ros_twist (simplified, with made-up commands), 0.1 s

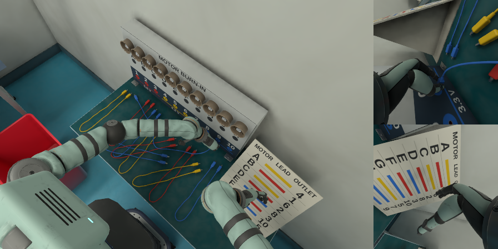R 460 -298 284, -10 -56 -82, 98 -18 0, 81, tips 13 -10 103, 18 89 104, 3 90 105. L 648 -37 66, 51 1 -86, -2 100 1, 2, tips 14 -29 104, 14 -48 105, 5 -38 53. Base. Camera 227 -186 1075, 36 27 -89, 66 -75 4

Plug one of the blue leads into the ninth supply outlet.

right_twist: {linear: {x: -0.003, y: 0.004, z: 0.002}, angular: {x: 0.00, y: 0.00, z: 0.00}}
right_gripper: {position: 0.081}
right_thumb: {thumb_x: 0.000, thumb_y: 0.000, thumb_z: 0.000}
right_index: {index_x: 0.000, index_y: 0.000, index_z: 0.000}
right_middle: {middle_x: 0.000, middle_y: 0.000, middle_z: 0.000}
left_twist: {linear: {x: -0.003, y: 0.000, z: 0.005}, angular: {x: 0.00, y: 0.00, z: 0.00}}
left_gripper: {position: 0.000}
left_thumb: {thumb_x: 0.000, thumb_y: 0.000, thumb_z: 0.000}
left_index: {index_x: 0.000, index_y: 0.000, index_z: 0.000}
left_middle: {middle_x: 0.000, middle_y: 0.000, middle_z: 0.000}
cmd_vel: {linear: {x: 0.000, y: 0.000}, angular: {z: 0.00}}
